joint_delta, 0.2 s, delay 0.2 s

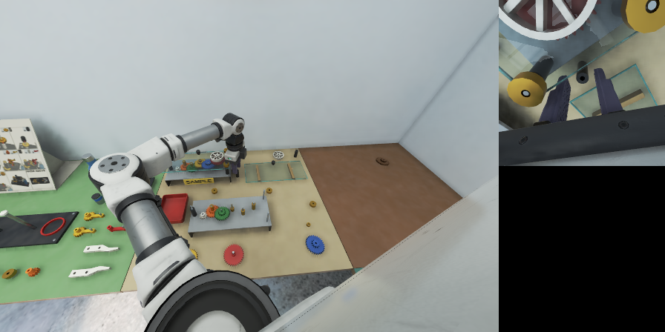R joints -24 96 96 94 84 84 64, 741 -211 57, 0 0 -100, 73 -69 0, 32. Torso joints 560. Base. Camera 243 -35 594, 64 -31 -71, -43 -90 0

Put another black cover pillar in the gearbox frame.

R502486516499515485499500 B500500500
